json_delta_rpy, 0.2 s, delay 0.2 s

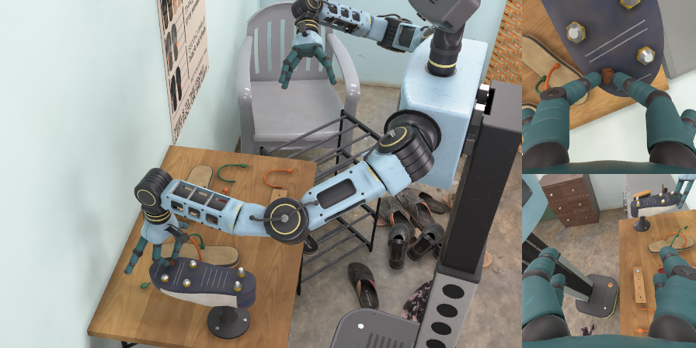R 389 -101 418, -30 80 -51, 95 24 -19, 112, tips 19 -66 131, 19 66 131, -19 66 131, -19 -66 131. L 571 413 185, 0 0 -100, 31 95 0, 12, tips 19 11 132, 19 -17 133, -19 -94 113, -19 94 113. Base. Camera -13 1266 1341, 27 -70 -66, -93 -37 0

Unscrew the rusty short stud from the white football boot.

{"left": {"position": {"x": -4.8, "y": 7.1, "z": -0.2}, "rotation": {"roll": 0.0, "pitch": 0.1, "yaw": 25.6}, "grip": 0.00}}
